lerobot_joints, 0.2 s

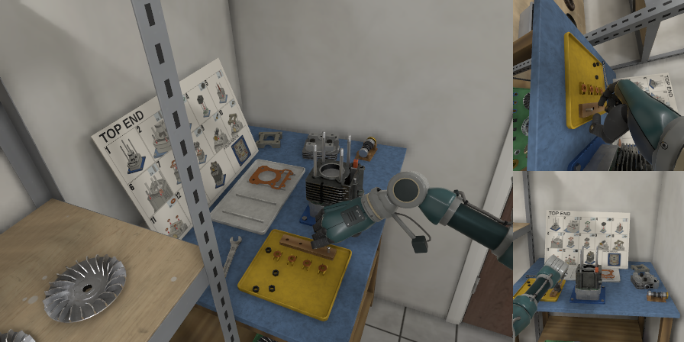R joints -29 20 34 123 64 -60 -80, 371 -346 835, 48 -24 -84, 63 76 14, 8, tips 18 31 106, 18 63 108, 6 43 74, -10 40 66, -21 39 60. Torso joints 718. Base. Camera 206 216 1443, 41 -72 -57, -90 -43 -10
{"j1.pos": -29.4, "j2.pos": 19.9, "j3.pos": 33.8, "j4.pos": 122.5, "j5.pos": 64.4, "j6.pos": -59.6, "j7.pos": -80.0, "grip.pos": 8, "thumb_x.pos": 17.9, "thumb_y.pos": 30.6, "thumb_z.pos": 106.5, "index_x.pos": 18.2, "index_y.pos": 63.2, "index_z.pos": 108.0, "middle_x.pos": 6.0, "middle_y.pos": 43.4, "middle_z.pos": 74.0, "ring_x.pos": -10.1, "ring_y.pos": 40.4, "ring_z.pos": 65.7, "little_x.pos": -21.4, "little_y.pos": 38.7, "little_z.pos": 59.9, "t1.pos": 718.2, "forward.pos": 0.0, "left.pos": 0.0, "turn_left.pos": 0.0}

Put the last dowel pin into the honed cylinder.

{"j1.pos": -29.5, "j2.pos": 19.4, "j3.pos": 33.5, "j4.pos": 122.6, "j5.pos": 64.0, "j6.pos": -59.2, "j7.pos": -80.0, "grip.pos": 8, "thumb_x.pos": 17.9, "thumb_y.pos": 30.5, "thumb_z.pos": 106.5, "index_x.pos": 18.1, "index_y.pos": 62.7, "index_z.pos": 107.7, "middle_x.pos": 6.0, "middle_y.pos": 43.5, "middle_z.pos": 74.2, "ring_x.pos": -10.2, "ring_y.pos": 40.6, "ring_z.pos": 65.8, "little_x.pos": -20.8, "little_y.pos": 38.6, "little_z.pos": 60.3, "t1.pos": 718.2, "forward.pos": -0.2, "left.pos": 0.0, "turn_left.pos": 0.0}
